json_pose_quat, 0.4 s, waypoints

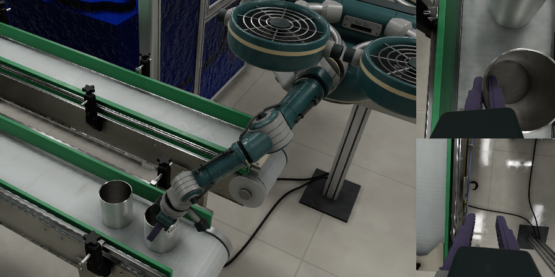R 373 -100 229, 14 0 -99, 0 -100 0, 29. L 249 606 72, 37 5 -93, 14 -99 0, 7. Camera -155 1210 1006, 32 -70 -64, -88 -47 8
{"right": {"position": [0.373, -0.100, 0.229], "rotation": [0.000, 0.997, 0.002, 0.071], "gripper": 0.029}, "left": {"position": [0.249, 0.606, 0.072], "rotation": [0.012, -0.980, -0.067, -0.188], "gripper": 0.007}}

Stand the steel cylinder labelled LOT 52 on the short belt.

{"left": {"position": [0.249, 0.605, 0.072], "rotation": [0.009, -0.980, -0.067, -0.188], "gripper": 0.018}}
